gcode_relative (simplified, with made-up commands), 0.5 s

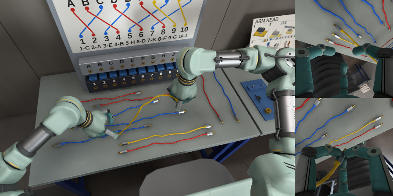R 437 -70 1068, 0 -1 -100, -87 -50 0, 10, tips 0 -15 131, 9 4 130, -13 5 131. L 414 216 1001, 7 -44 -89, 93 -30 23, 42, tips 0 29 132, 25 -15 133, -25 -15 133. Base. Camera 74 168 1698, 55 -16 -82, -23 -97 3

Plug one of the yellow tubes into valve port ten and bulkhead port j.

T1 G91 G1 X-0.2 Y-0.5 Z-0.3 A0.3 B-0.1 C0.0 S0.0
T1 M100 (index) 1.2 -0.2 0.1
T2 G91 G1 X10.0 Y-1.0 Z-80.8 A22.7 B-1.3 C8.1 S42.2
